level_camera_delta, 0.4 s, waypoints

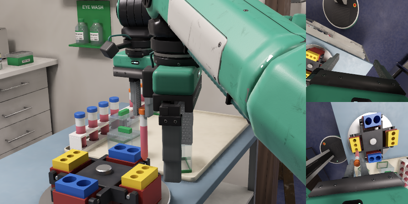R -26 268 854, 1 100 1, -88 0 48, 18. L 31 222 518, 0 100 0, -20 0 -98, 110. Base. Camera 1354, -1 28 96, 100 2 0

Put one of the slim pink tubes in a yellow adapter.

R502533494500500501482 L500499501500500500500
